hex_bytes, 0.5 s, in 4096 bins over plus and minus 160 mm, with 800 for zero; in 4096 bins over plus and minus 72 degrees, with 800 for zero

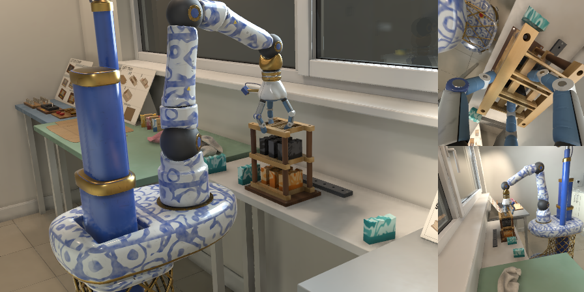R 151 399 1597, 2 100 1, 83 -2 56, 63, tips 0 -37 146, 34 20 146, -36 21 146. Base. Camera 627, -1 27 96, 100 5 0

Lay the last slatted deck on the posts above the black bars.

8008008008008008006A98006FE81B95D8AB84368E89C842800800800
